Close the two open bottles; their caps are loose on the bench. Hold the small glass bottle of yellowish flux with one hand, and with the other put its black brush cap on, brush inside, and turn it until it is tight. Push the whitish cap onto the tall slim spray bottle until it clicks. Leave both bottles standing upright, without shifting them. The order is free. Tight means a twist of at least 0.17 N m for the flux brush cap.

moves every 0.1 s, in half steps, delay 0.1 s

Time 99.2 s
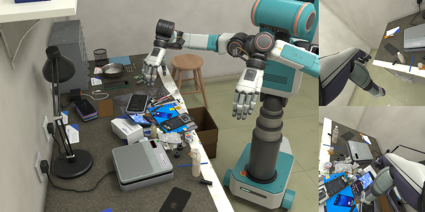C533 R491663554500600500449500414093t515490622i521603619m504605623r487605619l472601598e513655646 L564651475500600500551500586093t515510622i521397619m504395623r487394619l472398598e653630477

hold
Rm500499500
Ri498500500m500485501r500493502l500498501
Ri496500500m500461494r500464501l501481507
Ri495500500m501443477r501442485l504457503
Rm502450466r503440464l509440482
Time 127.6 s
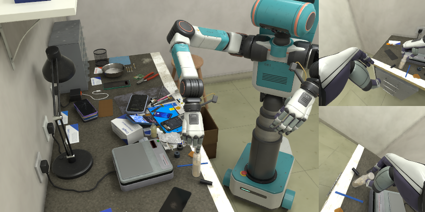C533 R526691470500600500499500400001t515532622i516563622m507532570r492528564l483531556e517620573 L591659463455587521545502589050t515485622i521420623m504420623r488419620l472418606e700652476

R503494501
R500494500
R500494500
hold
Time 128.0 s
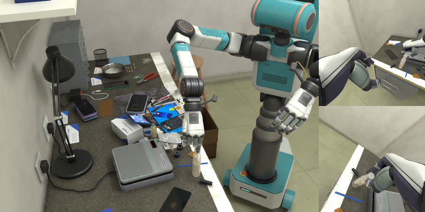C533 R526691470500600500499500400001t515532622i516563622m507532570r492528564l483531556e517620573 L591659463455587521545502590050t515485622i521420623m504420623r488419620l472418606e700652476

R501496502
hold
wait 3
R498500501
R497500499
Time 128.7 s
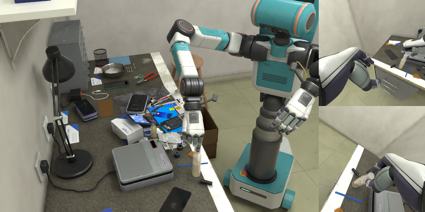C533 R526690470500600500499500400001t515532622i516563622m507532570r492528564l483531556e517620573 L591659463455587521545502590050t515485622i521420623m504420623r488419620l472418606e700652476

hold
hold
hold
R501498502 L501498502
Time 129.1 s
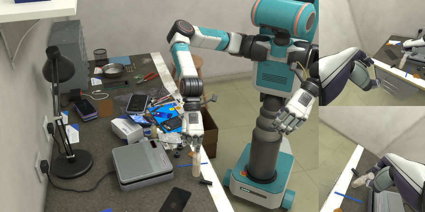C533 R526690470500600500499500400001t515532622i516563622m507532570r492528564l483531556e517620573 L591659463455587521545502590050t515485622i521420623m504420623r488419620l472418606e700652476

hold
hold
R502494499
R503486498
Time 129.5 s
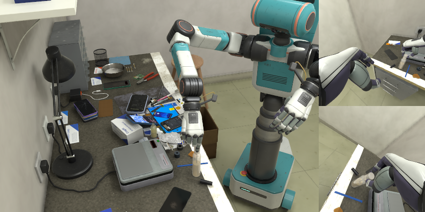C533 R525690470500600500498500400001t515532622i516563622m507532570r492528564l483531556e517620573 L591659463455587521545502589050t515485622i521420623m504420623r488419620l472418606e700652476

R501478497
R500476500t502512496i501491498
R500476500
R501476502
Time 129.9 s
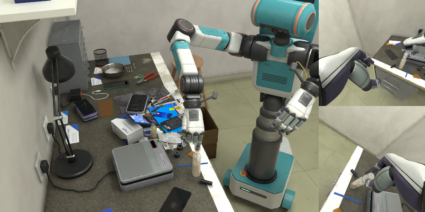C533 R526686470500600500499500400001t515532622i516563622m507532570r492528564l483531556e518619573 L591659463455587521544502590050t515485622i521420623m504420623r488419620l472418606e700652476

R501484502
hold
R500498500
hold
hold
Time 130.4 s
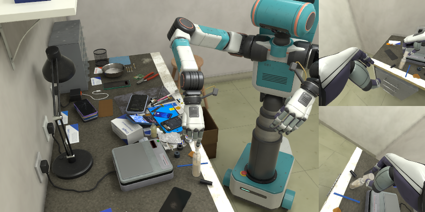C533 R526683470500600500499500400001t516532622i516564622m507532570r492528564l483531556e518618574 L591659463455587521545502590050t515485622i521420623m504420623r488419620l472418606e700652476

R501500502500500504500
R501500502499500510500
R503500501498500513500
R504500503498500513500e506488499
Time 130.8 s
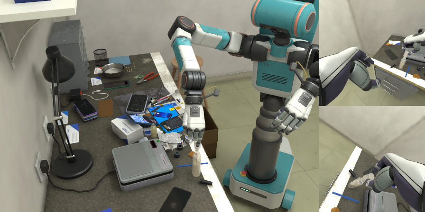C533 R526683470495600499499499400001t516532622i516564622m507532570r492528564l483531556e519616573 L591659463455587521545502590050t515485622i521420623m504420623r488419620l472418606e700652476

R504506503500500512500
R501512502499500510500e500504496
R503516501e496510497
R501516502e496510497 L501498502
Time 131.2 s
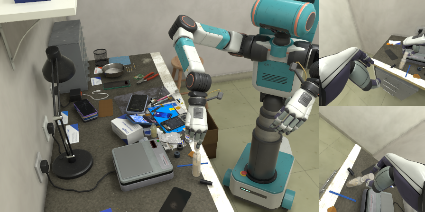C533 R526686470487599499499498400001t516532622i516564622m507532570r492528564l483531556e520615573 L591659463455587521544502590050t515485622i521420623m504420623r488419620l472418606e700652476

R500512500e499504498
R498506501e499504498 L497500499
Re498502501
hold
